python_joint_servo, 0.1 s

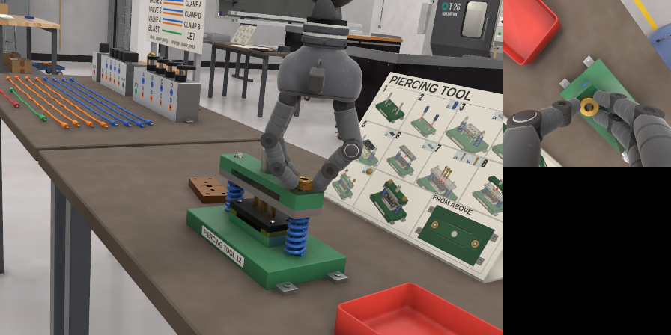R joints 121 42 -124 95 -76 21 -4, 816 -351 149, 0 1 -100, -80 60 0, 17, tips 0 -20 176, 15 19 177, -15 20 178. Torso joints 672. Base. Camera 427 -1002 360, 41 87 -27, 91 -40 10
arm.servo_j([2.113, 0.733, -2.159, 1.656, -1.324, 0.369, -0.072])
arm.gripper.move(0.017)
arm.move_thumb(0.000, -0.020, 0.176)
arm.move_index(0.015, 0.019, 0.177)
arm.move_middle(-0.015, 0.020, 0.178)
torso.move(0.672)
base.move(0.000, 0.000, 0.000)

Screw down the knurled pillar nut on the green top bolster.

arm.servo_j([2.083, 0.746, -2.105, 1.650, -1.363, 0.349, 0.354])
arm.gripper.move(0.002)
arm.move_thumb(0.000, -0.013, 0.173)
arm.move_index(0.015, 0.014, 0.176)
arm.move_middle(-0.015, 0.014, 0.176)
